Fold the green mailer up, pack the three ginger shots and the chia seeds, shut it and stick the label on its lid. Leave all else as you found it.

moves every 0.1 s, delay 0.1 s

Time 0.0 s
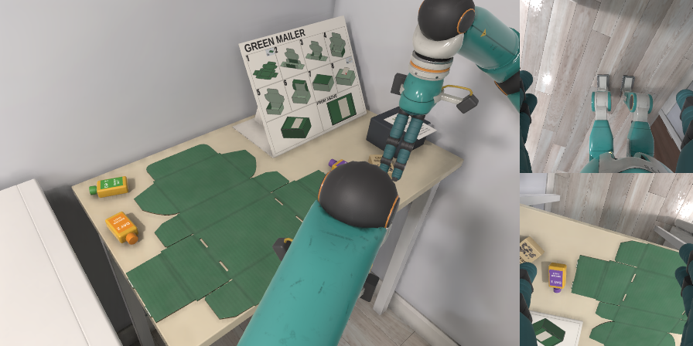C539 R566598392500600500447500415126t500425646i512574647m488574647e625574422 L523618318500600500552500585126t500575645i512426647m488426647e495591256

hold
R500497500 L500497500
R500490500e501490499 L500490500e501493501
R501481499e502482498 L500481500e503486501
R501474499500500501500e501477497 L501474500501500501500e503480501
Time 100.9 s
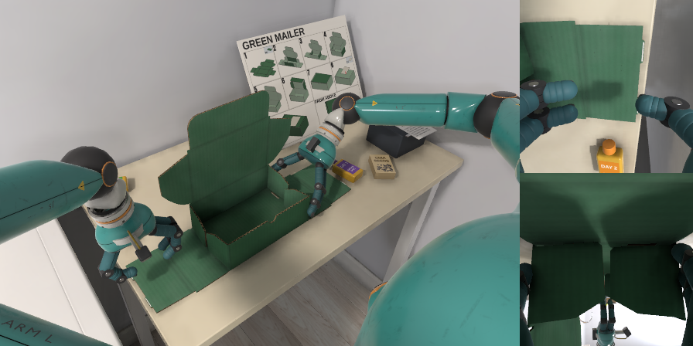C539 R519645413444564448569501428126t500424644i512567648m488575646e620595417 L452637356516598513422521441047t500533632i512469630m488469630e433550281

L496521499500496500500m500499500
hold
L500500500
hold
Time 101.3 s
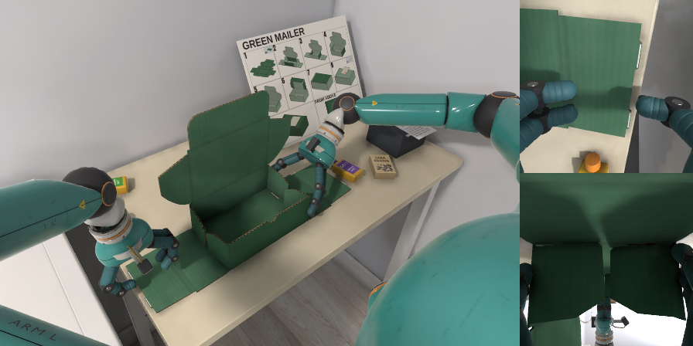C539 R519645413444564448569501428126t500424644i512567648m488575646e620595417 L451644355516598513425521437048t500533629i512468630m488468630e432554282

L500501500
L500506501
L501511501
L501511501
L500509500
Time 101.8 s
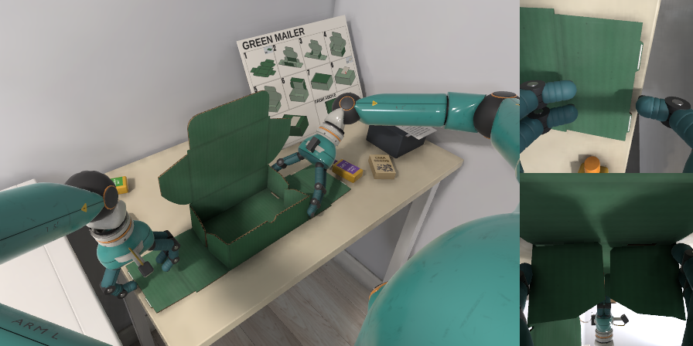C539 R519645413444564448569501428126t500424644i512567648m488575646e620595417 L451646356516598513425521437048t500533629i512468630m488468630e432555283

L500509500
L500508500
L500505500
hold
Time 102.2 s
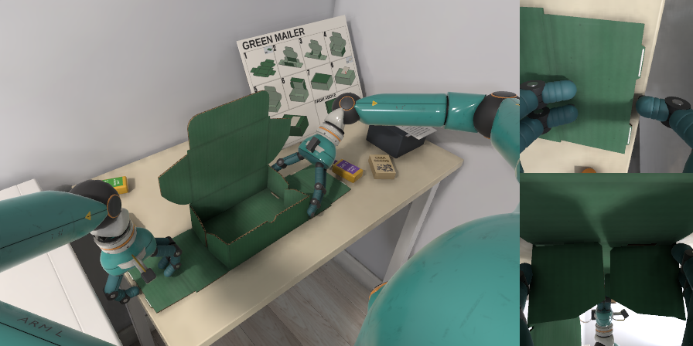C539 R519645413444564448569501428126t500424644i512567648m488575646e620595417 L451650356516598513425521437048t500533629i512468630m488468630e432557284

hold
L502502502
L504502504t500501501
L505502505
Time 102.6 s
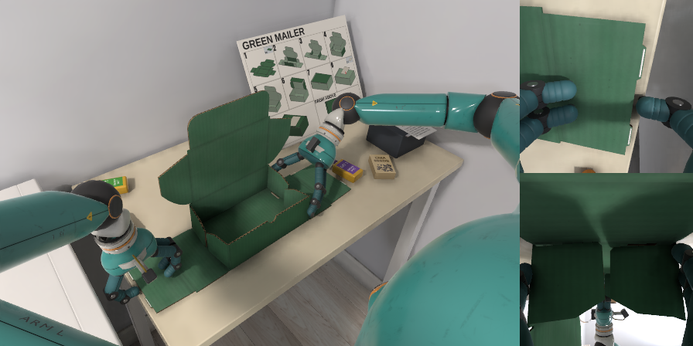C539 R519645413444564448569501428126t500424644i512567648m488575646e620595417 L451650356515598513425520437048t500534628i512468631m488468630e432557284

L505502504t500500502
L505502504
L506503505t500498502
L507503505
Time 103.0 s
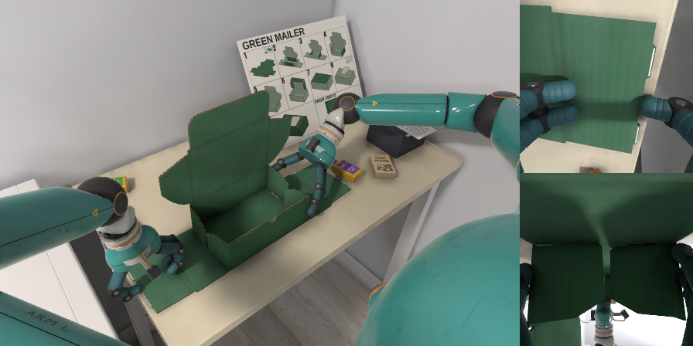C539 R519645413444564448569501427126t500424644i512567648m488575646e620595417 L452650357515598513425520437050t500536629i512468630m488468630e432556286

L508503505t500496501
L507501504t500494501
L505499503t500492501
L504497503t500491500
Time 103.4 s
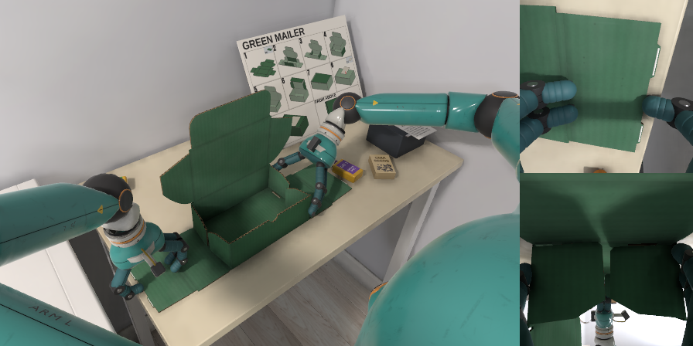C539 R519645413444564448569501427126t500424644i512567648m488575646e620594417 L454650358515598512425519437053t500539631i512468630m488468630e433556287

L504494503t500489499
L505489504500500500500t500489498e503491502
L506484505499500501500t500488497
L507483506499501502500t500488497
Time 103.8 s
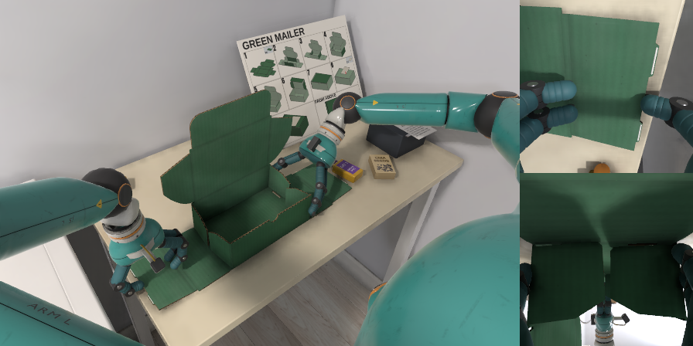C539 R519645413444564448569501428126t500424644i512567648m488575646e620594417 L454647358514598512425518436052t500538632i512468630m488468630e433554287

L508485506499501502500t500487497
L510486508499500501500
L511487509499500501500
L513489510t500489498
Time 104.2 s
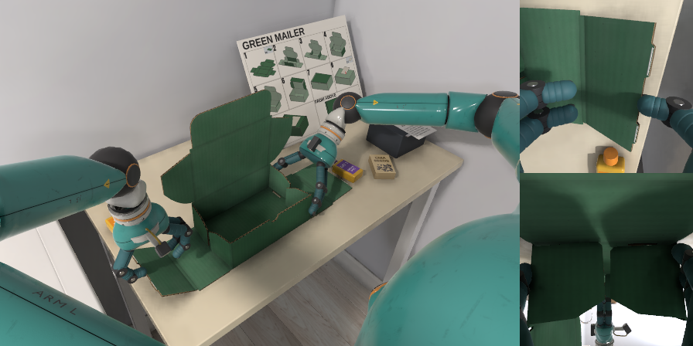C539 R519645414444564448569501427126t500424644i512567648m488575646e620594417 L456640360511599509425514436049t500534631i512468630m488468630e435550289

L513491510
L514494511
L515497512t500494500
L514499511
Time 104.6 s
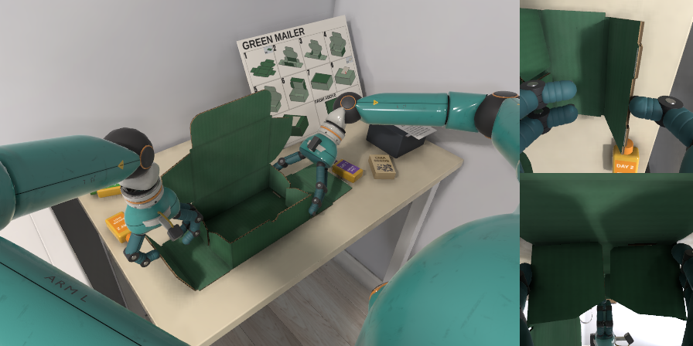C539 R519645413444564448569501427126t500424644i512567648m488575646e620594417 L460635364510599509424514436041t500526628i512468630m488468630e437548292

L512499510t500501501
L508498506t500502501
Lt500504501
Lt500504501
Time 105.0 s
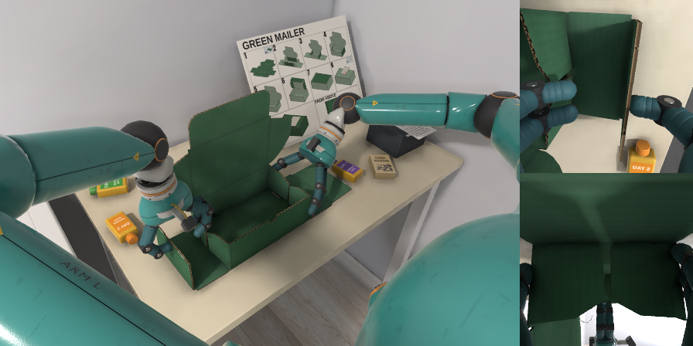C539 R519645413444564448569501427126t500424644i512567648m488575646e620595417 L465635367511599509424514436042t500528630i512468630m488468630e438548297

Lt500504501
Lt500503501
Lt500502501
hold
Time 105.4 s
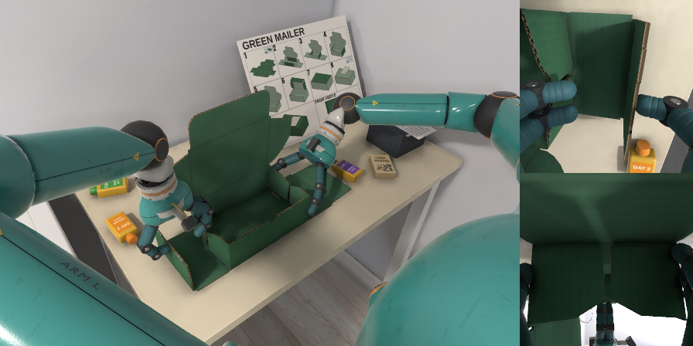C539 R519645413444564448569501427126t500424644i512567648m488575646e620595417 L465635367511599509424514436047t500533631i512468630m488468630e438548297

L500501500t500501500i500505500m500505500
L500505498
L500509496499500501500t500500499i500505500m500505500
L499511496i500505500m500505500
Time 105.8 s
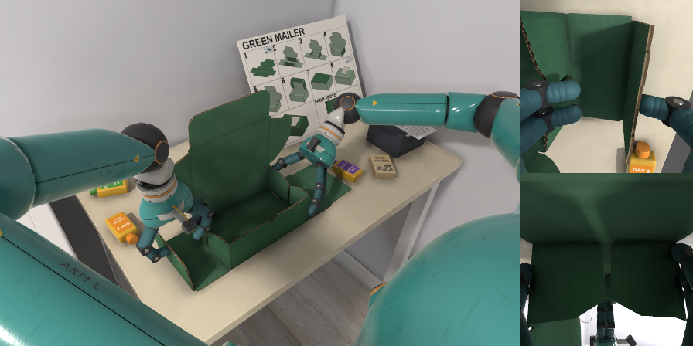C539 R519645413444564448569501427126t500424644i512567648m488575646e620595417 L465636367511599509424514436045t500534631i512472630m488472630e438548297

L499511497i500505500m500505500
L499511497i500505500m500505500
L499510497i500505500m500505500
L498510496499500501500i500505500m500505500
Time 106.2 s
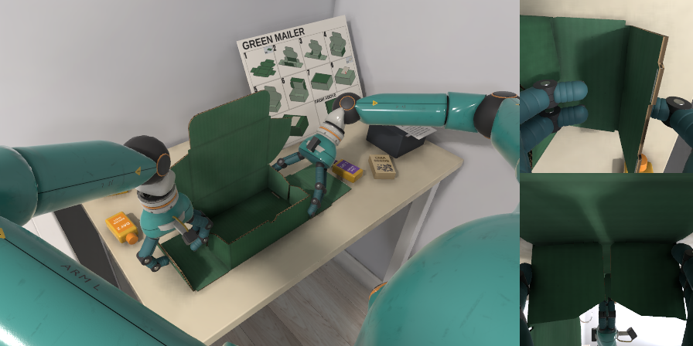C539 R519645413444564448569501428126t500424644i512567648m488575646e620595417 L464641365510599508424513436039t500535631i512478630m488478630e438550297

L498510496i500505500m500505500
L499510497i500505500m500505500
L498510497500500501500i500505500m500505500
L497511497i500505500m500505500
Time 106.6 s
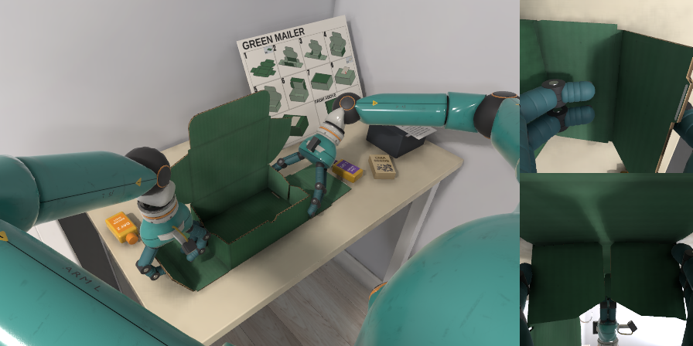C539 R519645413444564448569501428126t500424644i512567648m488575646e620595417 L464645363509599507424512436034t500534631i512483630m488484630e437551297

L497511497499500501500i500505500m500505500e501501503
L496510497i500505500m500505500
L495508497t500500501i500505500m500505500
L495508496i500505500m500505500
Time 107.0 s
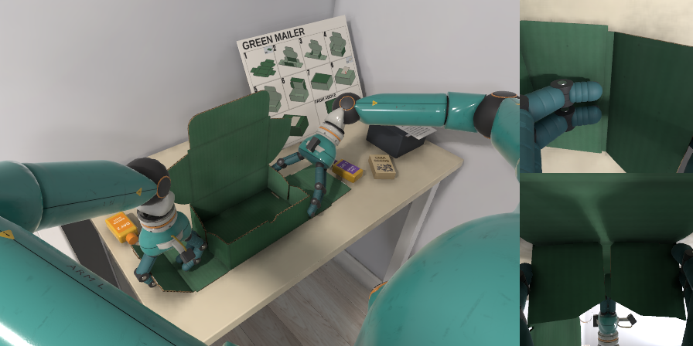C539 R519645413444564448569501427126t500424644i512567648m488575646e620594417 L462649362508599507424510436027t500534631i512489631m488489630e437552298

L496505497t500501501i500505500m500505500
L498503499i500502500m500502500
Lt500496499i500503498m500503498
Lt500497500i500501499m500501499
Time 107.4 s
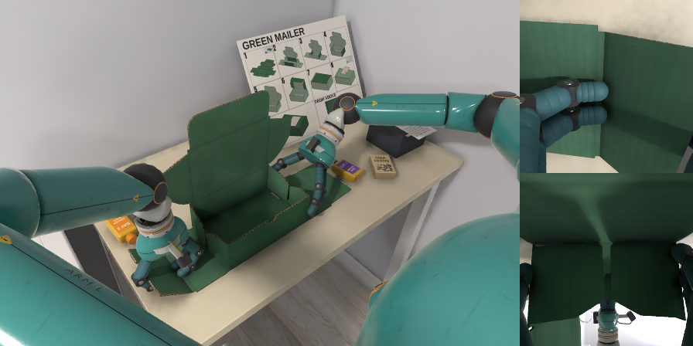C539 R519645413444564448569501427126t500424644i512567648m488575646e620594417 L461651361508599507424510436022t500533631i512493631m488493631e437553297

hold
Li500501499
Lm500501499
Li500502499
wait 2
L498502498
L497503498
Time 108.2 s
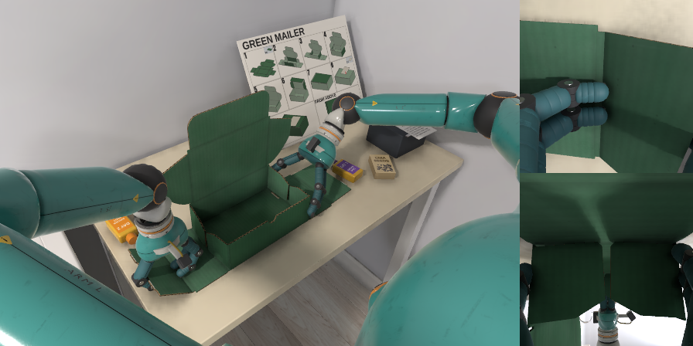C539 R519645413444564448569501427126t500424644i512567648m488575646e620595417 L461651361508599507424510436019t500530630i512493630m488494629e437553297

Lt500501500m500501500
hold
L498503498
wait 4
L500500500500500499500
L502497501
L504494503i500501500
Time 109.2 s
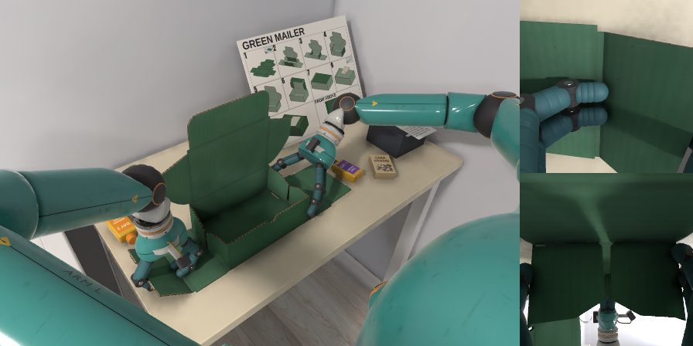C539 R519645413444564448569501427126t500424644i512567648m488575646e620595417 L461651361508599507424511436019t500530630i512493629m488494629e436554297

L505492504501500499500t500499500
L505491504i500501500m500501500
L504491504t500498499
L504491504t500497499i500501499m500502499
